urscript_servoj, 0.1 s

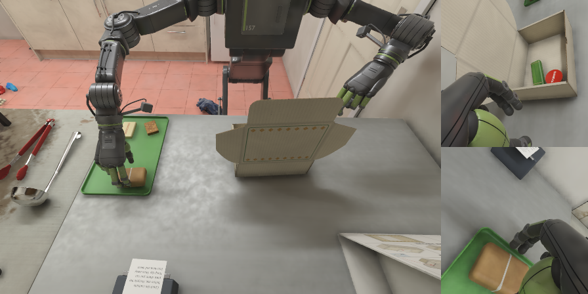R joints 73 59 -80 69 79 -45 8, 608 -431 50, 1 0 -100, 100 7 1, 65, tips 15 7 125, 24 87 125, 7 88 125, -10 40 66, -22 39 60. L joints 64 63 -51 113 91 -70 -11, 454 215 174, 3 -1 -100, -57 82 -2, 36, tips 15 -21 125, 24 -72 125, 6 -72 125, -10 -40 66, -21 -39 59. Torso joints 379. Base. Camera 952 -154 588, -63 0 -77, -1 100 1
servoj([1.2744, 1.0317, -1.4020, 1.2049, 1.3766, -0.7866, 0.1318]) # right
rq_move(82) # right
set_thumb([0.015, 0.007, 0.125]) # right
set_index([0.024, 0.087, 0.125]) # right
set_middle([0.007, 0.088, 0.125]) # right
set_ring([-0.010, 0.040, 0.066]) # right
set_little([-0.022, 0.039, 0.060]) # right
servoj([1.1122, 1.0975, -0.8940, 1.9675, 1.5796, -1.2241, -0.1924]) # left
rq_move(160) # left
set_thumb([0.015, -0.021, 0.125]) # left
set_index([0.024, -0.072, 0.125]) # left
set_middle([0.006, -0.072, 0.125]) # left
set_ring([-0.010, -0.040, 0.066]) # left
set_little([-0.021, -0.039, 0.059]) # left
set_torso([0.379])
set_base([0.000, 0.000, 0.0000])

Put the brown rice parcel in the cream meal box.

servoj([1.2635, 1.0279, -1.4023, 1.1992, 1.3748, -0.7740, 0.1314]) # right
rq_move(80) # right
set_thumb([0.015, 0.007, 0.124]) # right
set_ring([-0.010, 0.040, 0.067]) # right
set_little([-0.021, 0.039, 0.059]) # right
rq_move(161) # left
set_thumb([0.015, -0.022, 0.125]) # left
set_base([0.000, 0.000, 0.0001])
